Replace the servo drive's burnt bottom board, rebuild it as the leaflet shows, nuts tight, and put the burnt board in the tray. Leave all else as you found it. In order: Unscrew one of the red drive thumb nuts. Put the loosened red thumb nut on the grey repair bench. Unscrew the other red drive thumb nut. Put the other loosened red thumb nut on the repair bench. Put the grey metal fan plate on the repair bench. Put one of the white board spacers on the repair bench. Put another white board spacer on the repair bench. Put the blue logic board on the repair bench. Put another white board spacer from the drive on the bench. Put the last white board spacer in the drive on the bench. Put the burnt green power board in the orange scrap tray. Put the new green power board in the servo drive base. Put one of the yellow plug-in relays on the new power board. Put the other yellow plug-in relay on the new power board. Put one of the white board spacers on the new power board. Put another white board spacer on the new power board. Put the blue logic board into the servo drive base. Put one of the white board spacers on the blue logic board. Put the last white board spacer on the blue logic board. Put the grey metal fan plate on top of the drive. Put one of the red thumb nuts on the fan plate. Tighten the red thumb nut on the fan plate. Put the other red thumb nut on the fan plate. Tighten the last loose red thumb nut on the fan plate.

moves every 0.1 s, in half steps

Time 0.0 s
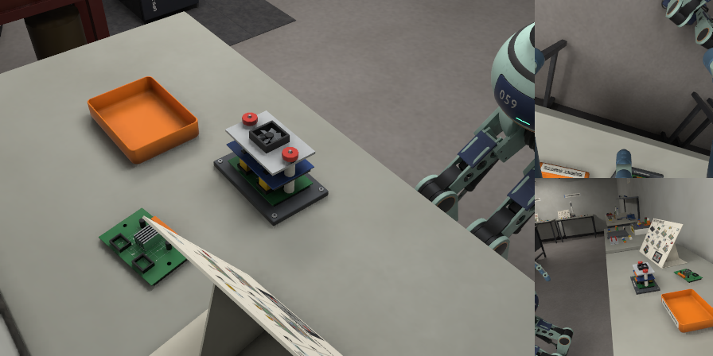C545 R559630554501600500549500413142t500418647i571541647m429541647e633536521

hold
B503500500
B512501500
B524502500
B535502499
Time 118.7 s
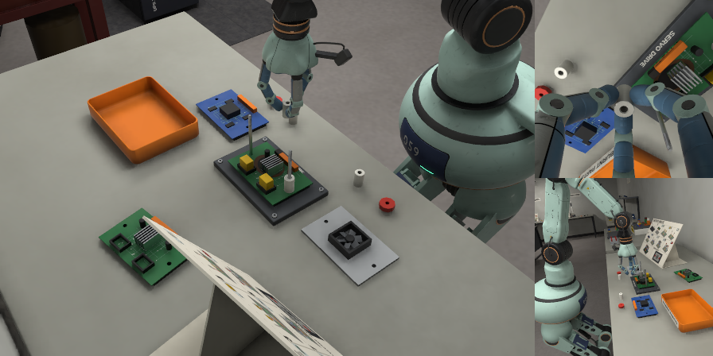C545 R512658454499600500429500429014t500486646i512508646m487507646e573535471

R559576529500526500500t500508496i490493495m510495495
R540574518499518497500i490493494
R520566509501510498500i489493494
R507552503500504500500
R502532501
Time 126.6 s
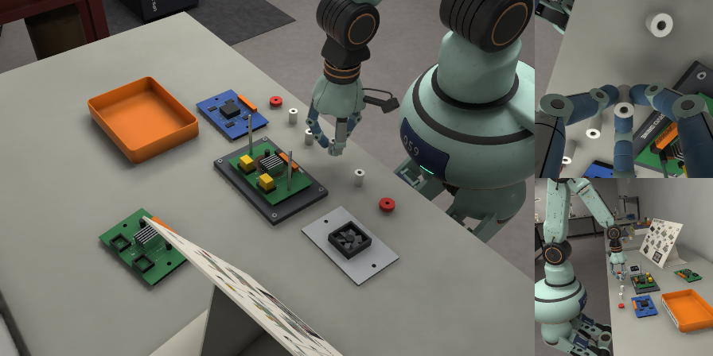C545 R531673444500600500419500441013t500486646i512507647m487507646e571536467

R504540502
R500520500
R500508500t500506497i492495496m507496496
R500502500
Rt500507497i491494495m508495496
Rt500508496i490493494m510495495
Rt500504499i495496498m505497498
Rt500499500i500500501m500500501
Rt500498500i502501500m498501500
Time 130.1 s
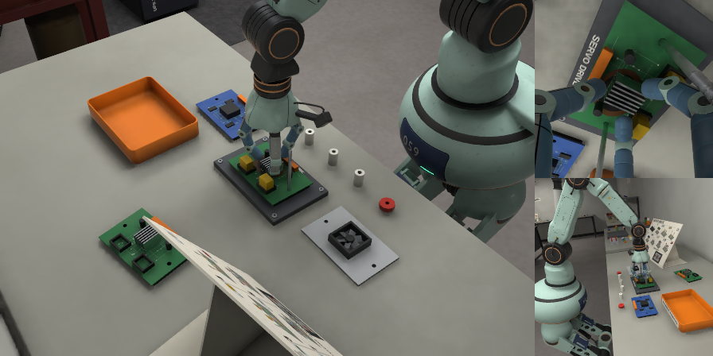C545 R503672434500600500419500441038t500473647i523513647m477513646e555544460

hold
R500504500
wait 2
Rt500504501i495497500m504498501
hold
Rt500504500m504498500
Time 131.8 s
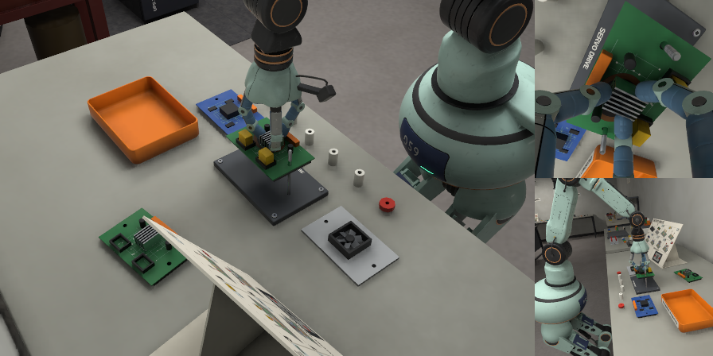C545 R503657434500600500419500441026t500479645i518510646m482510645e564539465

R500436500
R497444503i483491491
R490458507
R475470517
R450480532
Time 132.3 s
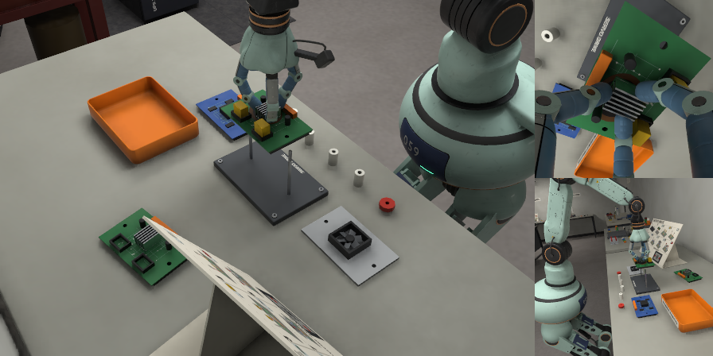C545 R500643436500600500419500441026t500479645i518510645m482510645e569537468

R432488544500498500500
R419496551
R415502556
R413506555502500501500
R414508553
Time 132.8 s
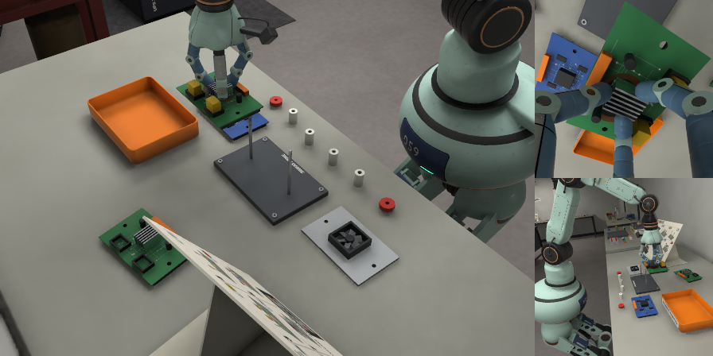C545 R478642449500600500420500440026t500479645i518510645m482510645e555543468

R416512554
R415516556
R416522554
R415528551501498503500
R418532550
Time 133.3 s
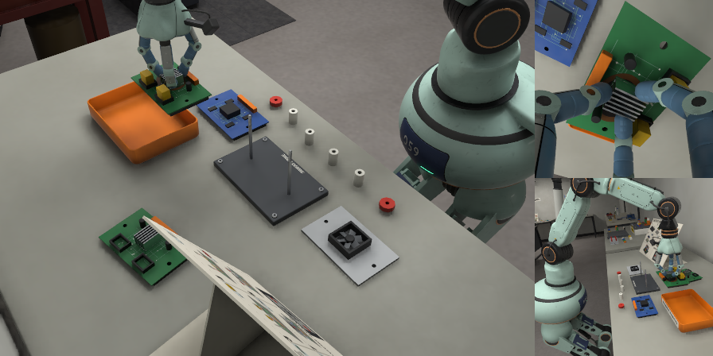C545 R455648464501600500420500439026t500479645i518510645m482510645e536555471

R426540547
R438550540
R457552527
R479548512
R494532504
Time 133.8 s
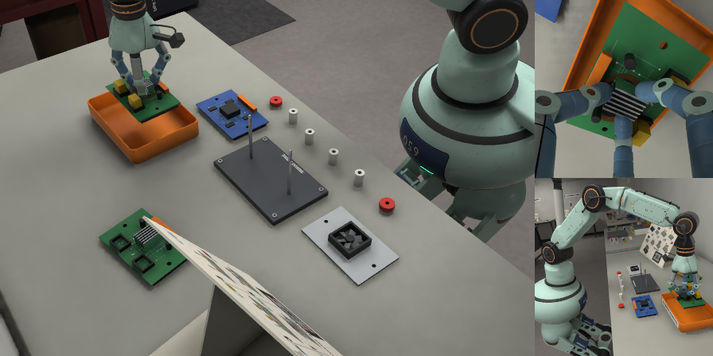C545 R440660473500600500421500439026t500479645i518510645m482510645e523569475

R500514500
hold
hold
hold
R496518500
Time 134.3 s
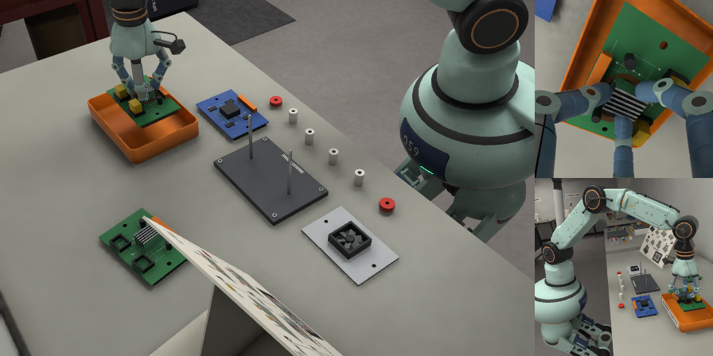C545 R440663473499600500421500439026t500479645i518510645m482510645e522569475

R492538503
R495550502i483492491m516493492
R497550501
R500540500
R500526500
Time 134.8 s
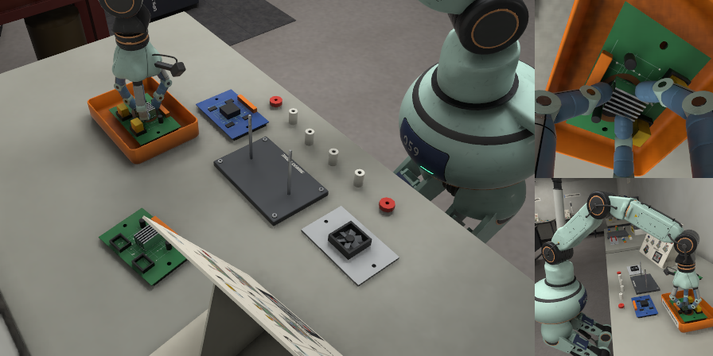C545 R439675473500600500421500439026t500479645i518510645m482510645e518575475

R500512500
hold
hold
R500500500t500508497i487494494m512495494
Rt500503499i495498498m504498498
Rt500499500i501500500m499501500
Rt500498500i502501500m498501500
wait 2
R500498500
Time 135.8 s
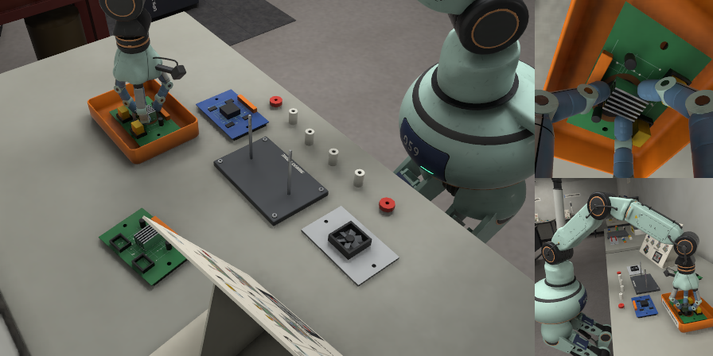C545 R439676473500600500421500439031t500477645i521511646m479511645e518576475

R500480500
R501462498
R503450484
R508450464500498500500t500498501i502501501m499501501
R509456436501496498500t500497501i502502501m498502501
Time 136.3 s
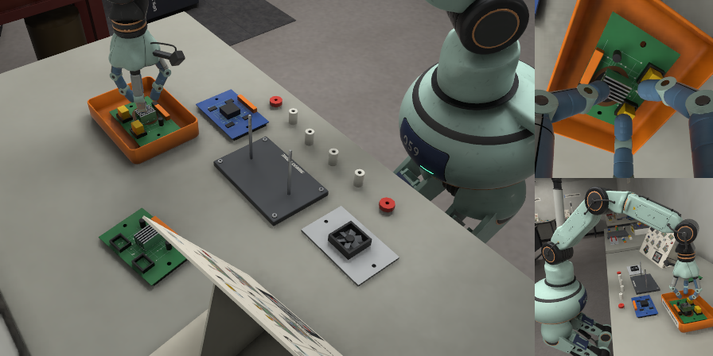C545 R440665468499600500421499439032t500476646i521511646m479512646e521571473

R513466414501494498500
R515476401500494500500t500498501
R516486397498494499500i501501500
R515492395498494499500
R514496397500494500500
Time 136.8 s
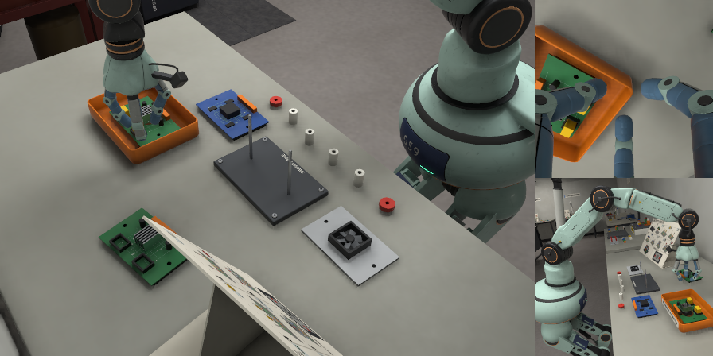C545 R445660440500600500425500434037t500474647i523513646m478513646e525569462

R514500397500492500500
R516502397498492499500
R517506396498494499500
R514510397500494500500
R514516398500494500500
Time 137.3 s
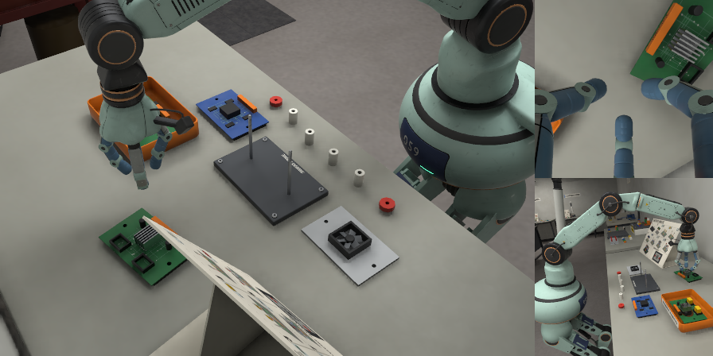C545 R449661412500600501429501429037t500474647i523513646m478513646e525575449

R515518401497496501500
R514522416497496501500
R509526436
R504530462500498500500
R502530486
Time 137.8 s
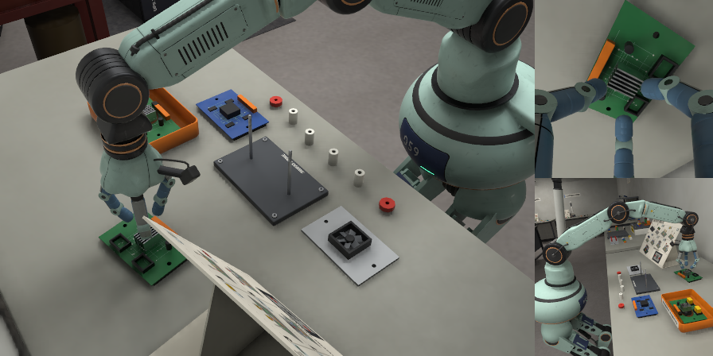C545 R452668394500600501431500427037t500474647i523513646m478513646e524585439

R501518498
hold
hold
R499516502
R499532502
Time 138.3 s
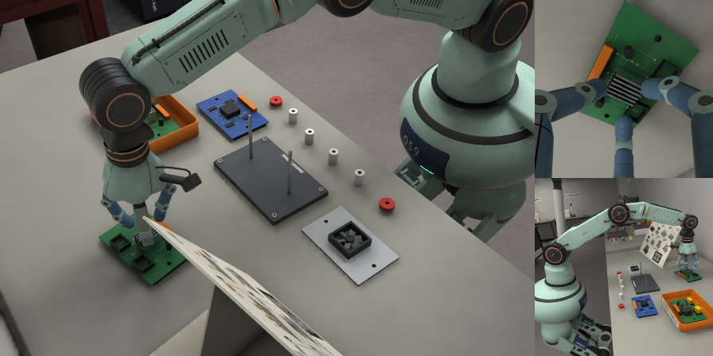C545 R452672394500600500431500427037t500474647i523513646m478513646e524587438

R499532502
R500522500
R500512500
R500504500
Rt500499500
hold
Rt500505500i496498500m503498500
Rt500504500
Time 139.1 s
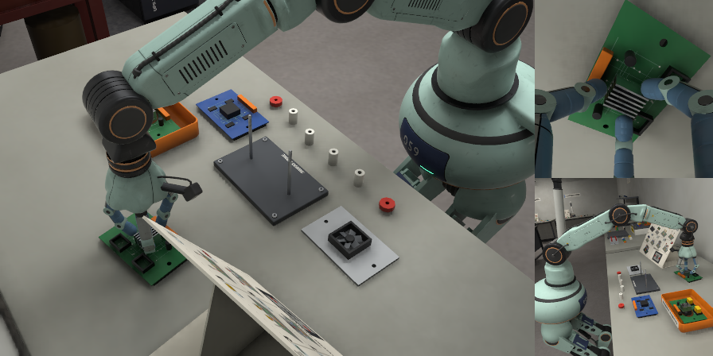C545 R452676394500600500431500427036t500474646i523513646m478513646e523589438

Rt500505500i496498500m503498500
Rt500501499i497498499m503498499
Rt500506497i492495496m508496496
Rt500509496i488493494m512493494
R500496500m511494495
R502480501t500509497i488494495m511494496
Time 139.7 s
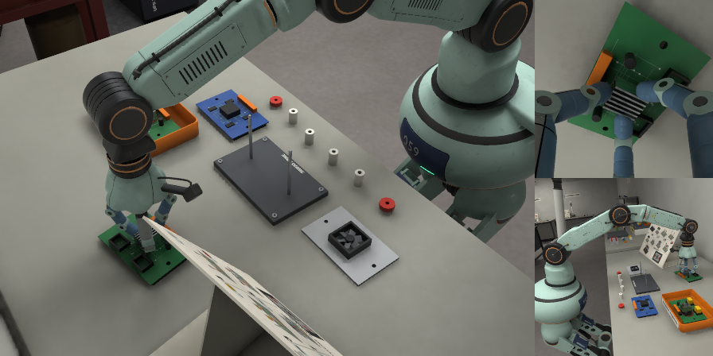C545 R452676394500600500431500427027t500479645i519510646m482510645e523588438

R506460505
R521440516500502500500t500508497m511494495
R539428529500504500500t500509496i487493494m513493494
R555430543500506500500t500510496i485492493m514492493
R565438550500506500500t500512495i484491492m516491492
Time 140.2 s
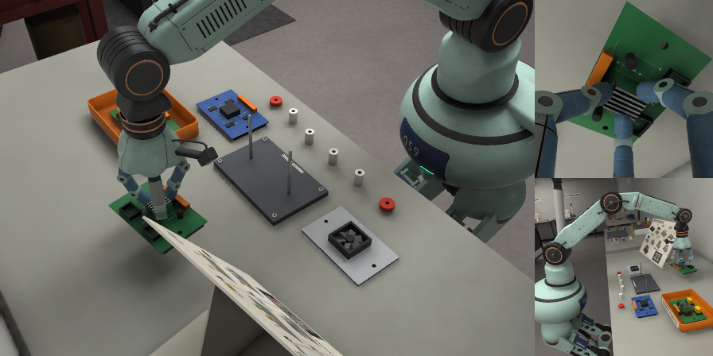C545 R460661401499600500429499429026t500480646i519511646m482510646e531571443

R568446553501508498500i483490491m517491491
R572450555501508498500
R574454556501508498500
R575458556501508498500
R576464559501508498500
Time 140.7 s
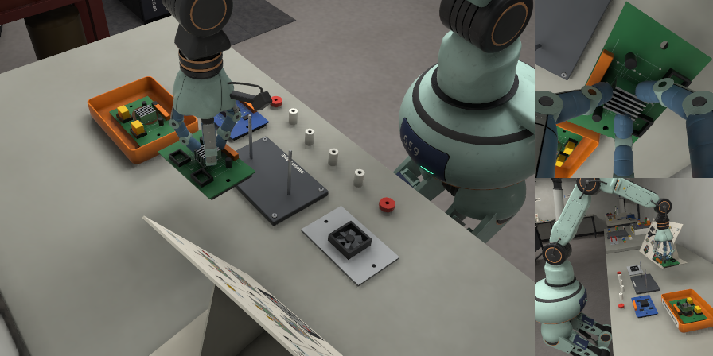C545 R479648416499600500424499435026t500480646i519510646m482510645e549549455

R578468560501508498500
R578472560501508498500
R575478556501506498500
R562490548501504498500
R545504536502504496500
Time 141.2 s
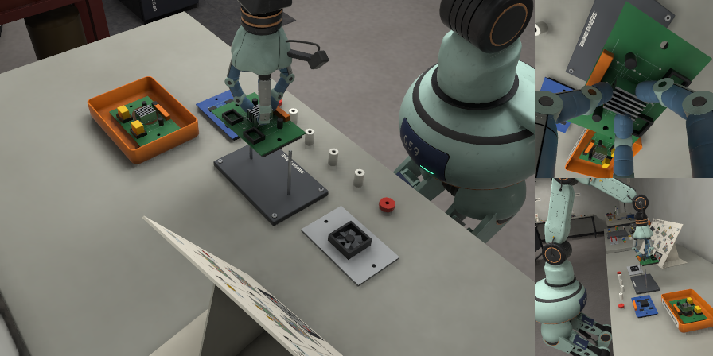C545 R500641432499600500420499439025t500481645i519510646m482510645e568537467

R525516518
R508522506t500506497i484496493m515495493
R502516501t500505498i486497494m514496494
Rt500503498i487498495m512497495
R500500500i488499495m512498495
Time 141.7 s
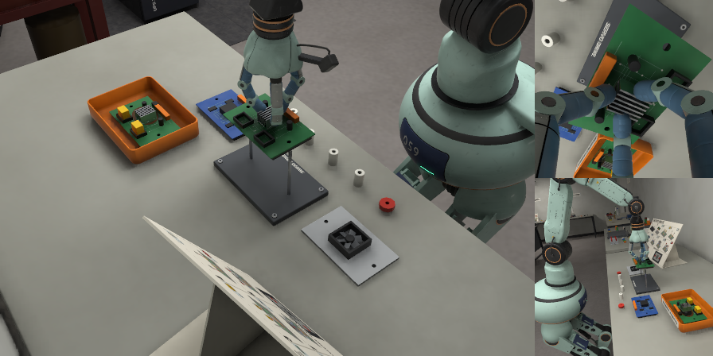C545 R503645434500600500420500440023t500483645i518508645m482508645e569537467

Rt500502499i489499496m511499496
R500500500499500502500i488498495m513498495
R502504501496500505500t500504498i485497493m515496493
R507506503495498506500t500505498i484497493m516496493
R507506503496498509500t500504498
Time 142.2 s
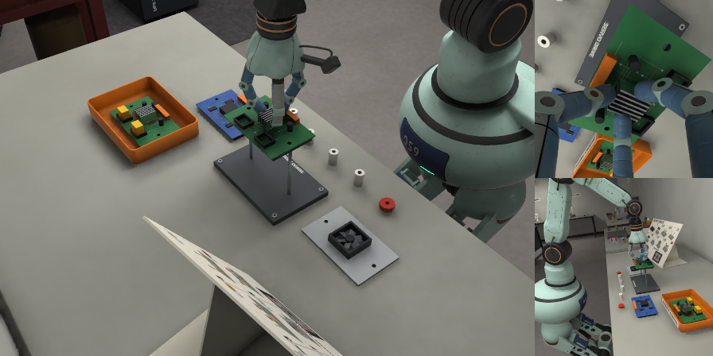C545 R503646435497600498420497440023t500483644i518509645m482509645e571536468

R504508502
R500510500
R500510500m517496492
R500508500t500503499i484497493
R500508500
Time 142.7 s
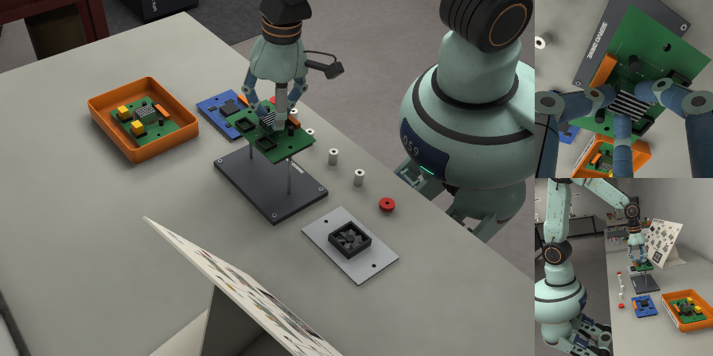C545 R504649435495600497420494440023t500483644i518509645m482509645e571536468

R500508500i483497493m517497492
R500508500i484498494m516497493
R500508500i485498494m516498493
Rt500502499
Ri485499494m515498494
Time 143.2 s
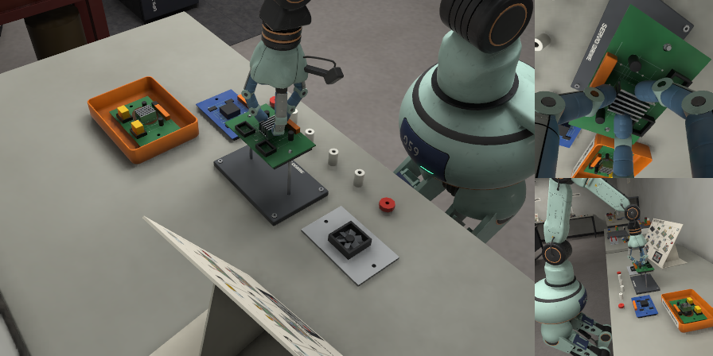C545 R504651435495600497420494440023t500483644i518509646m482510645e570536468

Rt500501500
hold
R500504500
R500518500t500499500i486499495m514498494
R500534500i487500495m513499495
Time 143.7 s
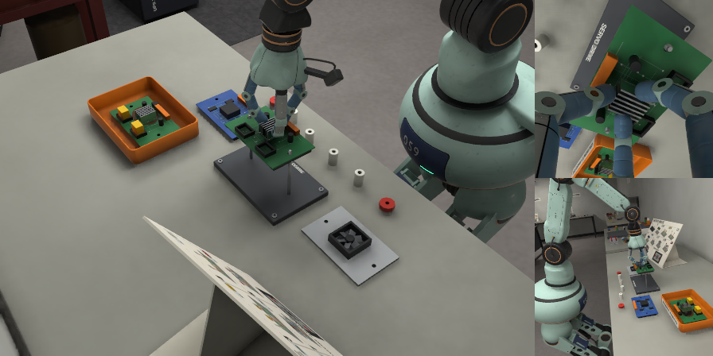C545 R504652435495600497420494440024t500483645i518510646m482510645e569537467

R500544500i488500495m512499495
R498550499t500504498i490495496m509495496
R498552499t500506497i488494494m511494494
R500550500t500507497i486493493m514493493
R502548501
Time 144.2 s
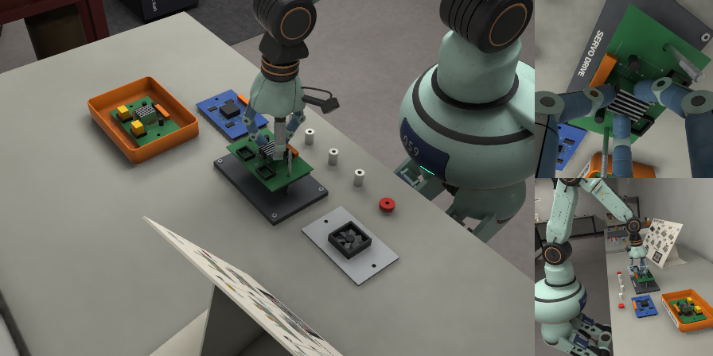C545 R504666435495600497420494440023t500483644i518508645m481508645e561541463

R500542500t500507497i484494493m516494493
R500530500
R500518500m515495493
R500508500t500506497i485495493
Ri486496494m514496494
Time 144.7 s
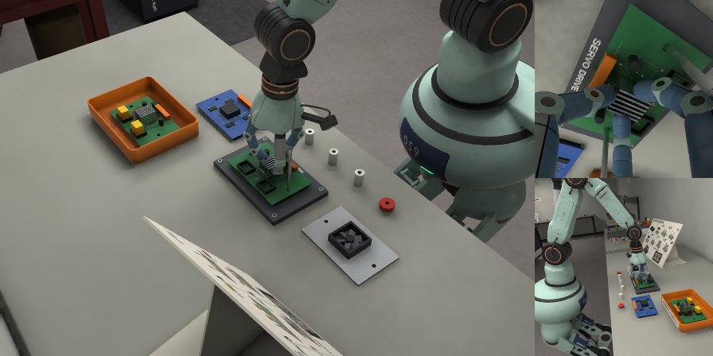C545 R504673435495600497420494440022t500483644i518508645m482508645e556543461

Rt500505498m513496494
hold
Rt500503499i491497497m509497497
Rt500501499i498499499m502499499
Rt500499500i501501500m499501500
Rt500497500i503502500m497502500
Rt500497500
hold
Rt500498500
hold
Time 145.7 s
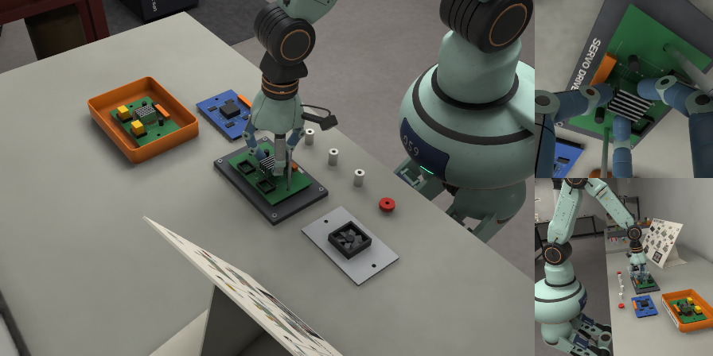C545 R504673435495600497420494440030t500480644i522510646m478510646e556543461

R500496500
R500482500t500498501
R502468501t500498501i501501500m500501500
R502456501t500497502i501502501m499502501
R500456500t500496502i501503501
